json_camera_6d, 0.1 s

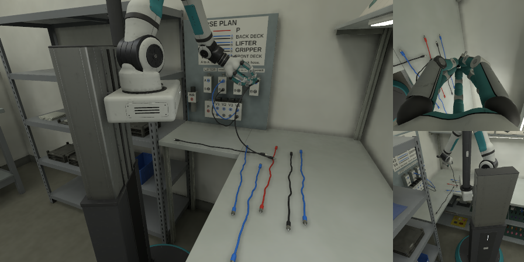R 260 -234 997, 83 55 11, 3 16 -99, 10, tips 0 -13 147, 13 -4 146, 8 10 147, -7 11 147, -12 -4 146. Base. Camera 530, -2 -93 -37
{"arm": {"position": [0.260, -0.234, 0.997], "rotation": [0.556, -0.823, -0.112, 0.030, 0.155, -0.987], "gripper": 0.010, "thumb": [0.000, -0.013, 0.147], "index": [0.013, -0.004, 0.146], "middle": [0.008, 0.010, 0.147], "ring": [-0.007, 0.011, 0.147], "little": [-0.012, -0.004, 0.146]}, "base": [0.000, 0.000, 0.000]}

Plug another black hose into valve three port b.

{"arm": {"position": [0.228, -0.214, 1.027], "rotation": [0.551, -0.834, 0.041, 0.149, 0.050, -0.988], "gripper": 0.000, "thumb": [0.000, -0.013, 0.147], "index": [0.012, -0.004, 0.146], "middle": [0.008, 0.010, 0.146], "ring": [-0.008, 0.001, 0.142], "little": [-0.006, 0.005, 0.142]}, "base": [0.000, 0.000, 0.000]}
